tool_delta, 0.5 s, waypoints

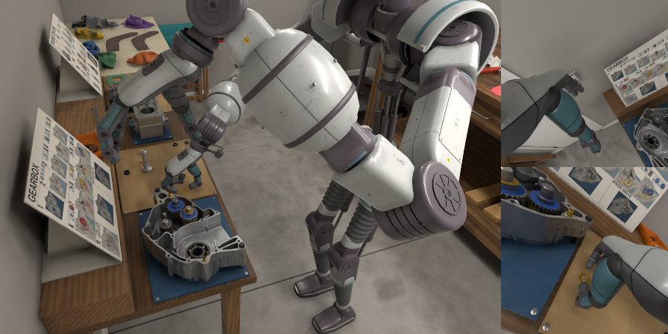R -213 886 1000, 0 100 0, -94 1 -35, 22, tips 24 28 134, 25 88 135, 9 54 92. L -156 373 548, 0 100 0, 94 0 35, 119, tips 22 14 152, 30 -130 154, 6 -130 154. Base. Camera 895, 2 61 79, 100 -3 0

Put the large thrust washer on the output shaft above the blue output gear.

R499500513501501500500t500499500i499500500m500500500 L500500501500500500500 B500501500
